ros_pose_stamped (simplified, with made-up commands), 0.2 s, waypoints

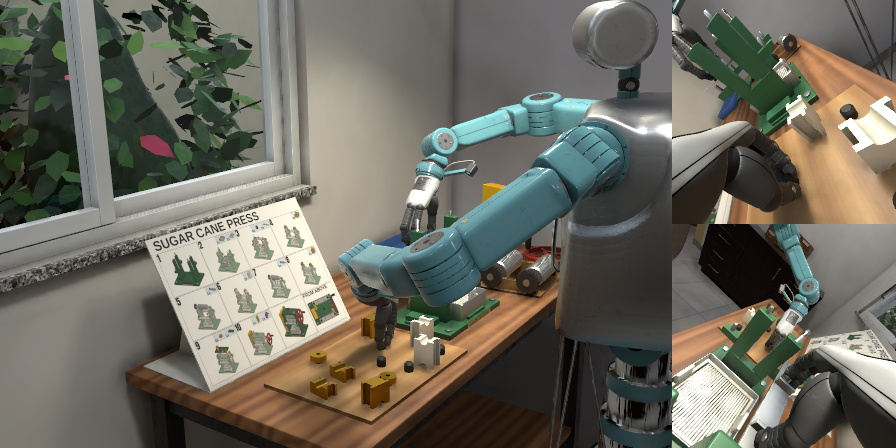R 493 3 169, 0 0 -100, -1 100 0, 63, tips 15 9 125, 21 86 126, 4 87 125. L 432 259 26, 5 2 -100, -26 96 0, 9, tips 15 -35 124, 22 -58 126, 4 -59 125. Base. Camera -343 1433 647, 58 -77 -26, -80 -60 -2
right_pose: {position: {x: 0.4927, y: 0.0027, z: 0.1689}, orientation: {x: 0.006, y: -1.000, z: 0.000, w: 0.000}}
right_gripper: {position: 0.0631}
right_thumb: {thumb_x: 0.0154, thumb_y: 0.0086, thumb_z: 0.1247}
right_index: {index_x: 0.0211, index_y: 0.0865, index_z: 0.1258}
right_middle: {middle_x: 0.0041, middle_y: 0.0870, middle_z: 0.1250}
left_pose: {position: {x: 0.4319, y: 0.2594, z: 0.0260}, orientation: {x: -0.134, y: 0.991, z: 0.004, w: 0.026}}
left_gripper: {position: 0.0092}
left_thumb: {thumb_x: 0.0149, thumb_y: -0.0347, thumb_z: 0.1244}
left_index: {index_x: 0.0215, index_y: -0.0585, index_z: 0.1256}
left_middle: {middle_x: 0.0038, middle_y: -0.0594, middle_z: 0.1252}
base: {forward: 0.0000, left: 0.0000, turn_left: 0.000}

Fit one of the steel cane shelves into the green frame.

right_pose: {position: {x: 0.4927, y: 0.0027, z: 0.1639}, orientation: {x: 0.006, y: -1.000, z: 0.000, w: 0.000}}
right_gripper: {position: 0.0485}
right_thumb: {thumb_x: 0.0162, thumb_y: 0.0237, thumb_z: 0.1236}
right_index: {index_x: 0.0208, index_y: 0.0763, index_z: 0.1256}
right_middle: {middle_x: 0.0041, middle_y: 0.0819, middle_z: 0.1243}
left_pose: {position: {x: 0.4319, y: 0.2596, z: 0.0263}, orientation: {x: -0.134, y: 0.991, z: 0.004, w: 0.026}}
left_gripper: {position: 0.0000}
left_thumb: {thumb_x: 0.0159, thumb_y: -0.0448, thumb_z: 0.1214}
left_index: {index_x: 0.0205, index_y: -0.0501, index_z: 0.1224}
left_middle: {middle_x: 0.0043, middle_y: -0.0556, middle_z: 0.1234}
